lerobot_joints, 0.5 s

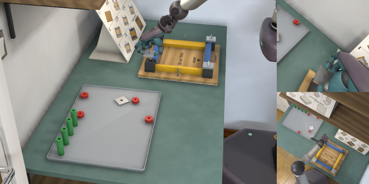R joints -42 47 -34 97 53 11 -24, 618 158 909, 0 0 -100, 100 -1 0, 25, tips 16 20 107, 16 74 108, 6 45 63, -10 43 56, -22 42 51. Torso joints 703. Base. Camera 412 1643 1755, 14 -81 -57, -99 -17 0
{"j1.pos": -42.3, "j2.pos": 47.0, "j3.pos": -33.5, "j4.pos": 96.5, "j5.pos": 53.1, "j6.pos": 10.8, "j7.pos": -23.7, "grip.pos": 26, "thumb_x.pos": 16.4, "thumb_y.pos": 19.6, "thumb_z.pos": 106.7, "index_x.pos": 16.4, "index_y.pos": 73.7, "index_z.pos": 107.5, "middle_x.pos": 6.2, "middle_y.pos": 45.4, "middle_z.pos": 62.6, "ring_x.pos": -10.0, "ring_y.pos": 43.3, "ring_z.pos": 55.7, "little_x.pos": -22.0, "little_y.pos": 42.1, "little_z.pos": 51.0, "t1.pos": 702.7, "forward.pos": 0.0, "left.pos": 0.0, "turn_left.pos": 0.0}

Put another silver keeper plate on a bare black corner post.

{"j1.pos": -42.4, "j2.pos": 47.0, "j3.pos": -33.6, "j4.pos": 96.6, "j5.pos": 53.1, "j6.pos": 10.8, "j7.pos": -23.7, "grip.pos": 10, "thumb_x.pos": 17.0, "thumb_y.pos": 27.6, "thumb_z.pos": 104.9, "index_x.pos": 17.6, "index_y.pos": 65.9, "index_z.pos": 105.3, "middle_x.pos": 6.2, "middle_y.pos": 45.4, "middle_z.pos": 62.5, "ring_x.pos": -10.1, "ring_y.pos": 43.6, "ring_z.pos": 55.5, "little_x.pos": -21.6, "little_y.pos": 42.1, "little_z.pos": 51.2, "t1.pos": 702.7, "forward.pos": -0.3, "left.pos": -17.1, "turn_left.pos": 0.0}
